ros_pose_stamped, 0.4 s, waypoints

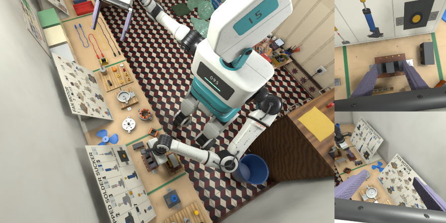R 374 -480 1270, 72 34 -61, 52 -84 15, 128. L 564 28 852, 30 -7 -95, -24 -97 0, 64. Camera 647 179 1887, -31 -27 -91, -74 67 6
right_pose: {position: {x: 0.3744, y: -0.4798, z: 1.2705}, orientation: {x: -0.853, y: -0.277, z: -0.439, w: 0.056}}
right_gripper: {position: 0.1280}
left_pose: {position: {x: 0.5641, y: 0.0283, z: 0.8524}, orientation: {x: 0.980, y: -0.122, z: 0.156, w: 0.018}}
left_gripper: {position: 0.0644}

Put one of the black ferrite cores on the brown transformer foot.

right_pose: {position: {x: 0.3743, y: -0.4799, z: 1.2706}, orientation: {x: -0.852, y: -0.279, z: -0.439, w: 0.056}}
left_pose: {position: {x: 0.5650, y: 0.0281, z: 0.8434}, orientation: {x: 0.980, y: -0.125, z: 0.156, w: 0.019}}
left_gripper: {position: 0.0540}
